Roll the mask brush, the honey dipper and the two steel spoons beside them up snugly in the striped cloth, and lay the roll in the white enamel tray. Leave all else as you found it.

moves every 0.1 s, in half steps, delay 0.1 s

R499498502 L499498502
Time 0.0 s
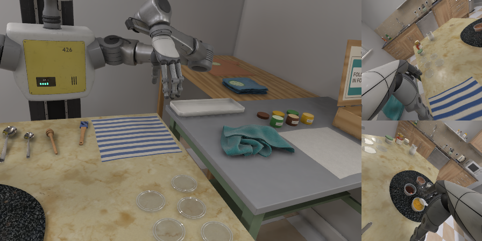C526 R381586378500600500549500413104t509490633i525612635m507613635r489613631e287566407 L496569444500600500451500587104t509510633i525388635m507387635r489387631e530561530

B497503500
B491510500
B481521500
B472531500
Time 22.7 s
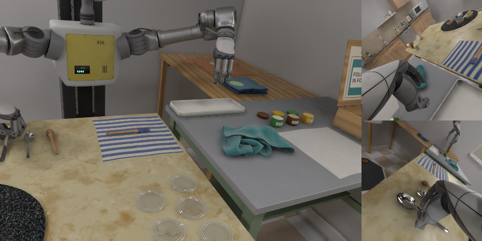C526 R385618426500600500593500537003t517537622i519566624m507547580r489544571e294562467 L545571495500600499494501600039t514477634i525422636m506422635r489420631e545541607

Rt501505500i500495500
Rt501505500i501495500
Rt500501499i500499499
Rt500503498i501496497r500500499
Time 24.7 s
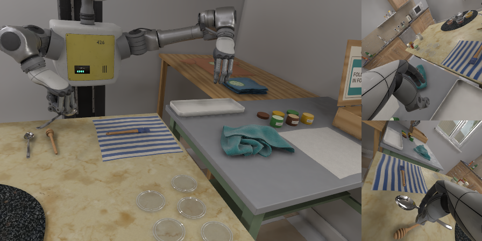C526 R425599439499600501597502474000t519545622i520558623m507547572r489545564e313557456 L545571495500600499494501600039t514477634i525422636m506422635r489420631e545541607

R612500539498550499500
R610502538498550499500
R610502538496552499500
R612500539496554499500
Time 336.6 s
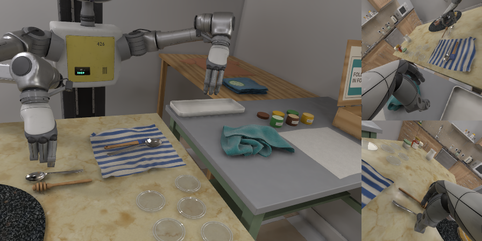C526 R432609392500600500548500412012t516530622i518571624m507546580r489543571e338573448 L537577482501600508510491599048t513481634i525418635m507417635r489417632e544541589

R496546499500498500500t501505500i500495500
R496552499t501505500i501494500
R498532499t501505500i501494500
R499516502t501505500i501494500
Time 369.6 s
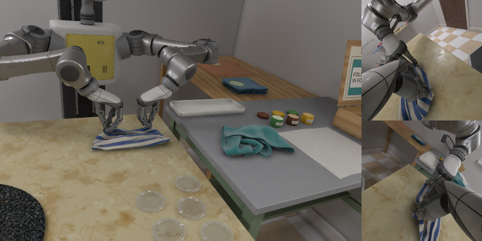C526 R455611452500600500590500543000t517543635i525550634m507555636r489552632e348575447 L486611467500600500590500543000t517459635i524447635m506448635r489449631e539560557

R508464477498506499500t503523491 L508454477498506499500t503476491
R510468478t503523491 L510458472t503476491
R511472476t503523491 L514464471t503476491e480482468
R511478476t503523491 L515470469t503477491
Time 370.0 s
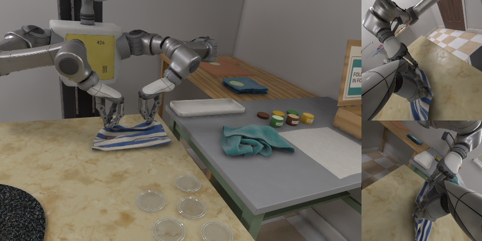C526 R457605448500600500592500540000t517543635i525550634m507555636r489552632e350571447 L488603462500600500592500540000t517459635i524447635m506448635r489449631e536557553

R509484475t503523491 L515476469t503477491
R511486476t503523491 L512484472t503477491
R510490478t503523491 L512488472t503477491
R509494482t503523491 L510492478t503477491
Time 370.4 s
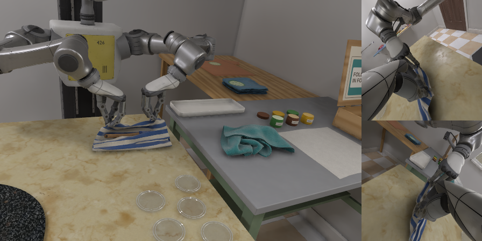C526 R459601443500600500592500540000t517543635i525550634m507555636r489552632e354570447 L491598456500600500592500540000t517459635i524447635m506448635r489449631e532555548

Rt503523491 L505496489t503477491
R501496498t503523491 Lt503477491
Rt503523491 Lt503477491
Rt503523491 Lt503477491
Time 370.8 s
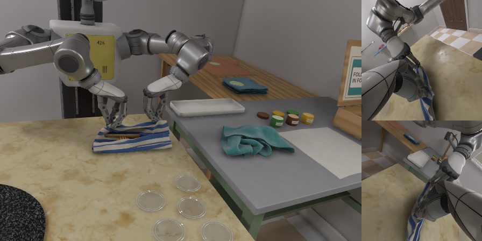C526 R460601440500600500592500540000t517543635i525550634m507555636r489552632e356569447 L493597452500600500592500540000t517459635i524447635m506448635r489449631e531555545

Rt503523491 L498498501t503477491
Rt503523491 Lt503477491
R501500496500502500500t503523491 L501498496500502500500t503477491
R507500481500506500500t503523491 L511500476500506500500t503477491
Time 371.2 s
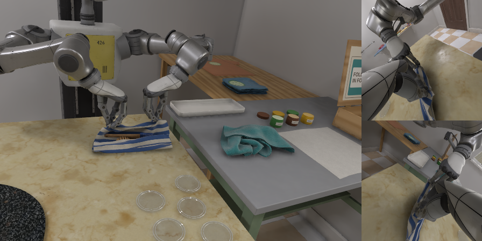C526 R460600440500600500592500540000t517543635i525550634m507555636r489552632e356569447 L492597452500600500592500540000t517459635i524447635m506448635r489449631e531555545

R515502467500510500500t503523491 L518504457500510500500t503477491
R517506459500510500500t503523491 L520510450500510500500t503477491
R517512459t503523491 L519516453501506498500t503477491
R516516463498504499500t503523491e529502502 L516522457t503477491
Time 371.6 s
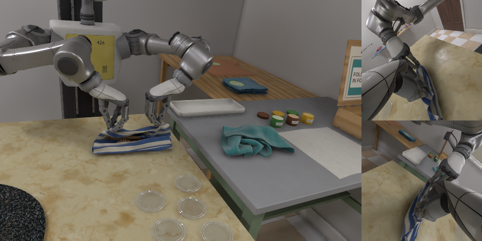C526 R463601435500600500593500535000t517543635i525550634m507556636r489552632e359569447 L495598446500600500594500535000t517459635i524447635m506448635r489449631e524557537

R515520467t503523491 L515526461t503477491e446512446
R513522468t503523491 L513530466498500499500t503477491e449510451
R510526472t503523491 L512532472t503477491
R508528477t503523491 L510534478t503477491
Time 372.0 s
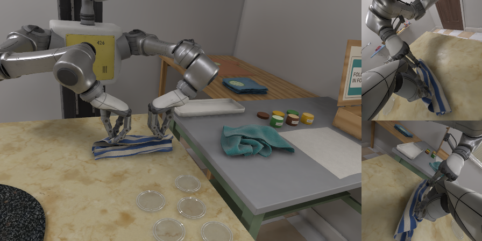C526 R466605427500600500594500533000t517543635i525550634m507556636r489552632e364570448 L499603437500600501594500534000t517459635i524447635m506448635r489449631e515559527

R507524481t503523491 L507532483t503477491
R506522487t503523491 L503528488t503477491
R502518492t503523491 L502524494t503477491
R501510498t503523491 L500512500t503477491
